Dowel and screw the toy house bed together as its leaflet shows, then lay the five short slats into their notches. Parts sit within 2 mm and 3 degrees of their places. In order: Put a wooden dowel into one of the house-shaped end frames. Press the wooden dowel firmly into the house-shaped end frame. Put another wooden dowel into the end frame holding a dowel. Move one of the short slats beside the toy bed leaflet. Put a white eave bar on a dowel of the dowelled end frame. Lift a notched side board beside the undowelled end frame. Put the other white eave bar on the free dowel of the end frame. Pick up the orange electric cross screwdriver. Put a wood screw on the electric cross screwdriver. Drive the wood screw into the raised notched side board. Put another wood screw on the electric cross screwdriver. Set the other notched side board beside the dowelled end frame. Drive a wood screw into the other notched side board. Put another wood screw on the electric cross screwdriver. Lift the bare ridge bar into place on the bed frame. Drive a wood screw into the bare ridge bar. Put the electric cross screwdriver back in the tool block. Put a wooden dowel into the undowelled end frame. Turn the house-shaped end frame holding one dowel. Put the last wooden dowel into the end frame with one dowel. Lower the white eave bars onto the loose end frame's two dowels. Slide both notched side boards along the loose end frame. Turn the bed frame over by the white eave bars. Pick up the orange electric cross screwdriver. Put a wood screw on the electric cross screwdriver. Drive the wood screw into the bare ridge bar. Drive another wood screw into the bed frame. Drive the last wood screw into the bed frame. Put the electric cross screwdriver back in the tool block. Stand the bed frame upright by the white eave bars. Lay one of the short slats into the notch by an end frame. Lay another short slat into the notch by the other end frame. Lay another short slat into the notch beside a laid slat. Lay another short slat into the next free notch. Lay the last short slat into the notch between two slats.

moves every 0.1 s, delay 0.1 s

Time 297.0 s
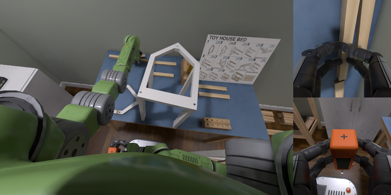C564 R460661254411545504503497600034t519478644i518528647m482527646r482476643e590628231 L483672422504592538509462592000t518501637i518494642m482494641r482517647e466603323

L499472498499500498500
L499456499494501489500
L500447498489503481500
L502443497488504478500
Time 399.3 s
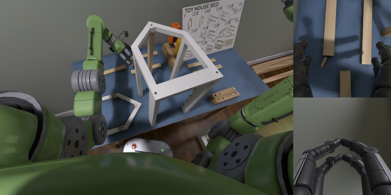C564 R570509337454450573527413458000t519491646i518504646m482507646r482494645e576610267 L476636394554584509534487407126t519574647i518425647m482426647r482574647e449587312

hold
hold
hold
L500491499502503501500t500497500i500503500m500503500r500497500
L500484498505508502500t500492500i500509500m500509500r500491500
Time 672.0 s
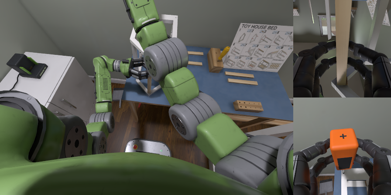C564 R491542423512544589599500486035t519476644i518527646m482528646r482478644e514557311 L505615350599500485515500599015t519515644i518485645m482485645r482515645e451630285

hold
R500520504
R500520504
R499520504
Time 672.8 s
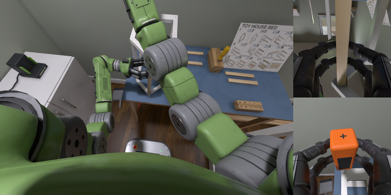C564 R491542423512544589599500486035t519476644i518527646m482528646r482478644e514557311 L505614350599500485515500599015t519515644i518485645m482485645r482515645e451630285

hold
R500520503 L501500501
hold
hold
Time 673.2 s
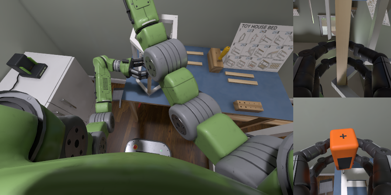C564 R491543423512544589599500487035t519476644i518527646m482528646r482478644e514558311 L505615351599500485515500599015t519515644i518485645m482485645r482515645e451630285

R499520504
hold
hold
hold
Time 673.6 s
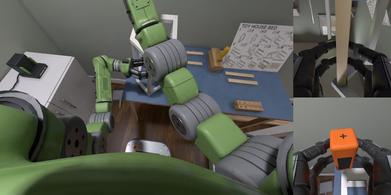C564 R491543423512544589599500487035t519476644i518527646m482528646r482478644e514558311 L505615350599500485515500599015t519515644i518485645m482485645r482515645e451630285

R500521504
R500522504
R499524505
R499525505 L502500502
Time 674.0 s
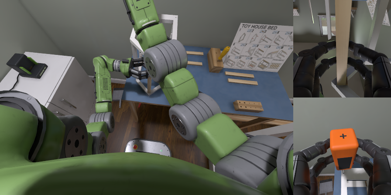C564 R491543423512544589599500487035t519476644i518527646m482528646r482478644e514559311 L505615351599500485515500599015t519515644i518485645m482485645r482515645e451630285

R499526505
R499527506
hold
R499527506
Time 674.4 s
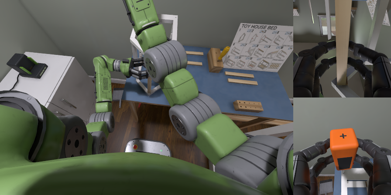C564 R491544423512543589599500487035t519476644i518527646m482528646r482478643e514559312 L505615351599500485515500599015t519515644i518485645m482485645r482515645e451630286

hold
R499527506
hold
Lt500466479m500550456
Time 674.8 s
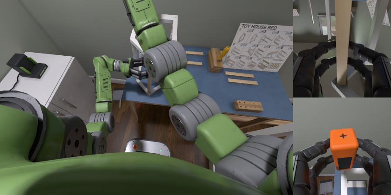C564 R491544423512544589599500487035t519476644i518527646m482528646r482478643e514559312 L505615351599500485515500599015t519515644i518485645m482485645r482515645e451630286

hold
hold
hold
R499526505
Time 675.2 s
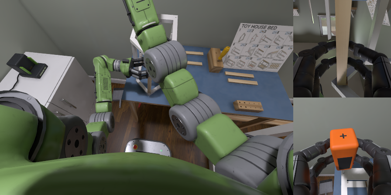C564 R491544423512544589599500487035t519476644i518527646m482529646r482478643e514559312 L505615351599500485515500599015t519515644i518485645m482485645r482515645e451630286

R499526505
hold
hold
R499527506
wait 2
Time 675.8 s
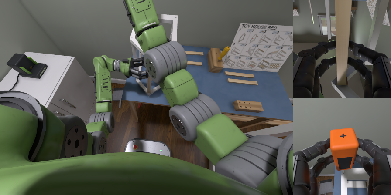C564 R491544423512543589599500487035t519476644i518527646m482529646r482478643e514560311 L505615351599500485515500599015t519515644i518485645m482485645r482515645e451630286

R500522504 L501500500
R500517503 L501500499
R500513503 L502500499
R500508501 L502500498
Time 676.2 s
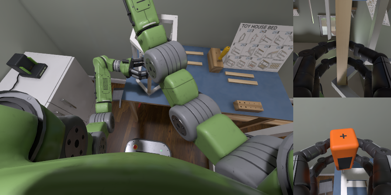C564 R491544423512544589599500487035t519476644i518527646m482529646r482478643e514559311 L505615350599500485515500599015t519515645i518485645m482485645r482516645e451630284

R500503499 L502500497
R501499497 L502499496
R501495497
R501491497
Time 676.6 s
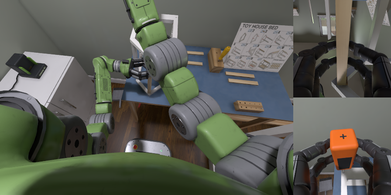C564 R491544422512546588599499487035t519476644i518527646m482528646r482478644e514557310 L505615349599500485515500599015t519516645i518485645m482485645r482516645e451630282

R501485496
R501483495r500549468
R501489496
hold
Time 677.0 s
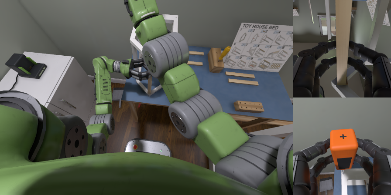C564 R491539421513547587599499485035t519476644i518527646m482528646r482477644e514553309 L506615348599500485515500599015t519515645i518485645m482485645r482516645e451630281

hold
R502498498
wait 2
R501498497 L501499498
L501499497
hold
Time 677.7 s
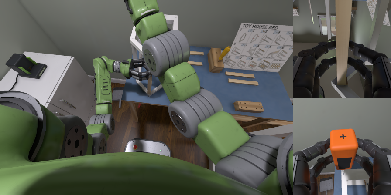C564 R491538421513547587599500485035t519476644i518527646m482528646r482477644e514552309 L506615348599500486514500599015t519515645i518485645m482485645r482516645e451630281

hold
R504483495500502500500
R509468492500504500500
R524464484501506500500
R540473475500506500500
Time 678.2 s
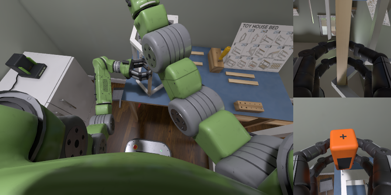C564 R494530419517547587598500481035t519476644i518527646m482528646r482477644e514545309 L506615348599500486514500599015t519515645i518485645m482485645r482516645e451630281

R552483470500506500500
R556492469500505500500
R557500469500505500500
R557503468499505500500
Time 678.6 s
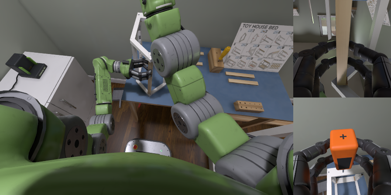C564 R512524409523546586597500475035t519476644i518527646m482528646r482477644e520552307 L506615348599500485515500599015t519515645i518485645m482485645r482516645e451630281

R556507468499504499500
R555509468499504499500e526527495 Le500499503
R555511468499504500500e527526495 Le500498502
R555512468499504500500m500446465r500549467
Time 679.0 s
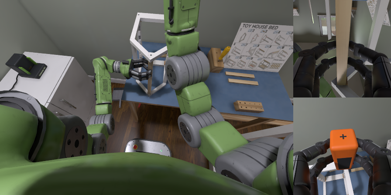C564 R536527396528546585595499469035t519476644i518527646m482528646r482477644e531564304 L505615348599500485515500599015t519515645i518485645m482485645r482516645e451630281

R555514468499504500500
R555515468499503500500
R555517469499503500500
R554518469499504500500
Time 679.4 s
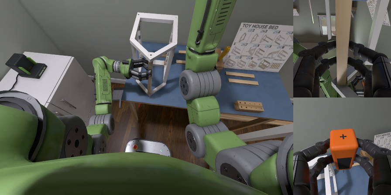C564 R562534381531546583594500465035t519476644i518527646m482528646r482477644e547577297 L505615348599500485515500599015t519515645i518485645m482485645r482515645e451630281

R554518469
R553518469500503500500e532522483 Le500499502
R553520469500503500500
R552521470499503500500
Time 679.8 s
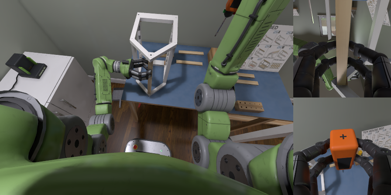C564 R585542368535546582592500461035t519476644i518527646m482528646r482477644e560586289 L505614348599500485515500599015t519515645i518485645m482485645r482516645e451629282

R552521470499503500500
R551521469499504500500
R550522470e523520478 Le500499502
R550524470500503500500e522521478 Le500498502
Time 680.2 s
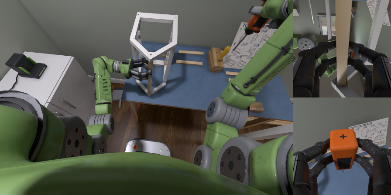C564 R607551356538546580590500457035t519476644i518527646m482528646r482477644e571595278 L505614348599500486514500599015t519515645i518485645m482485645r482515645e451629282

R550525471500504500500e519520477 Le500498501
R549525471e516518477 Le500498501
R548526471500503500500e515517478 Le500498501
R548526471500504499500
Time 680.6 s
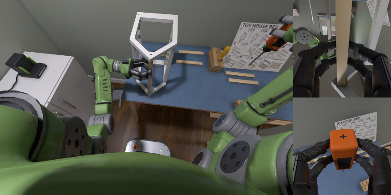C564 R629562344541546579589500454035t519476644i518527646m482528646r482477644e579603267 L505614348599500486514500599015t519515645i518485645m482485645r482515645e451628282

R547528472499504499500
R547529472500504500500
R546530472500504500500
R545532473500504499500
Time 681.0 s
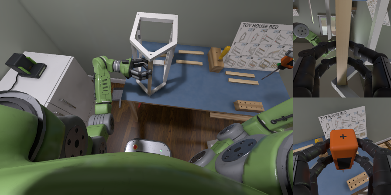C564 R650575332545546576586500449035t519476644i518527646m482528646r482477644e583609259 L505614348599500486514500599015t519515645i518485645m482485645r482515645e451628282

R543534474500504499500
R542536474500504500500
R540539476500505500500
R536542478500505499500
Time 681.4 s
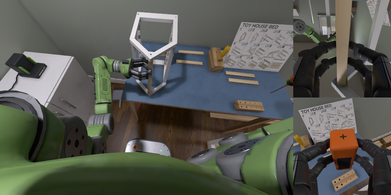C564 R667589322548547574584500445035t519476644i518527646m482528646r482477644e585613255 L505614348599500486514500599015t519515645i518485645m482485645r482515645e450628282

R526543483500506499500
R516543489500506500500r500549466
R507539494500505500500
R500530498
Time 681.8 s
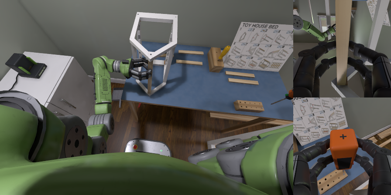C564 R680611314554547570579500439035t519476644i518527646m482528646r482477644e581621251 L505614348599500486514500599015t519515645i518485645m482485645r482515645e450628282

R497516500
hold
R498499500
hold
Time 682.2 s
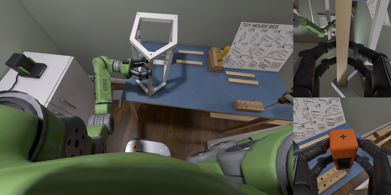C564 R680617314556546569578500437035t519476644i518527646m482528646r482477644e579623250 L505614348599500486514500599015t519515645i518485645m482485645r482515645e450628282

hold
R498500502
R497503503500499499500
R498505502
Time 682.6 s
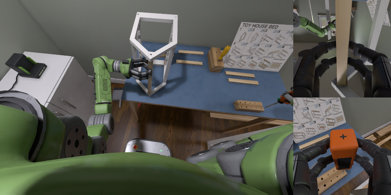C564 R680618315555546569578500438035t519476644i518527646m482528646r482477644e579623250 L505614348599500486514500599015t519515645i518485645m482485645r482515645e450628282

R498504500
R498503499
R499504499
R499505499
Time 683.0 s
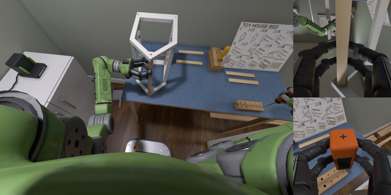C564 R680620316555546569579499438035t519476644i518527646m482528646r482477644e578624250 L505614348599500486514500599015t519515645i518485645m482485645r482515645e450628282

R499507498
R499508499
R499506499
R499499499
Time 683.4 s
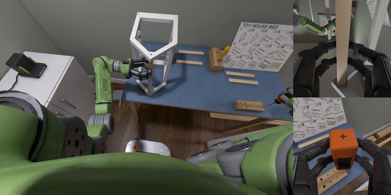C564 R680621316556545570578499438035t519476644i518527646m482528646r482477644e579624250 L506614348599500486514500599015t519515645i518485645m482485645r482516645e451628282

R500493499
R500486499
R499480499e507498503 Le500499501
R498477499
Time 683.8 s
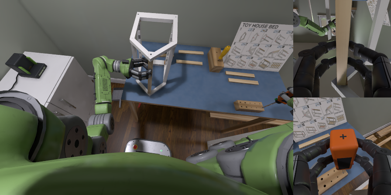C564 R680619316555546569579499438035t519476644i518527646m482528646r482477644e579623250 L505614348599500486514500599015t519515645i518485645m482485645r482515645e450628282

R498476499
R499477499
R499482499
R499488499
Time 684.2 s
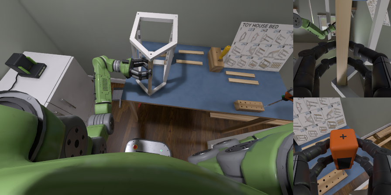C564 R680609315555546569578499438035t519476644i518527646m482528646r482477644e583620252 L505614348599500486514500599015t519515645i518485645m482485645r482515645e450627282

hold
hold
hold
Ri500446465r500550465
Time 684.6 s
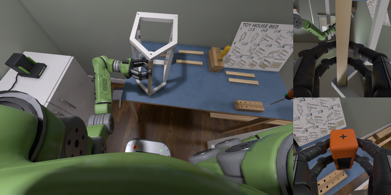C564 R680607316555546569578499438035t519476644i518527646m482528646r482477644e583620252 L505614348599500486514500599015t519515645i518485645m482485645r482515645e450628282

R498498499
R496498500
R496498500
hold
hold
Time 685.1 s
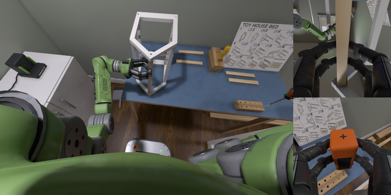C564 R679607316555546569578499438035t519476644i518527646m482528646r482477644e583620252 L505614348599500486514500599015t519515645i518485645m482485645r482515645e450628282

R487491507500498500500
R475484515500496500500
R465477522500495500500
R459474527500494500500
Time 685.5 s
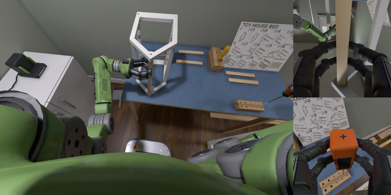C564 R672604320553546571581499441035t519476644i518527646m482528646r482478644e580619253 L505614348599500486514500599015t519515645i518485645m482485645r482515645e450628282

R456471529500493500500
R455470530500493500500
R455470530500492500500
R456470530500492500500
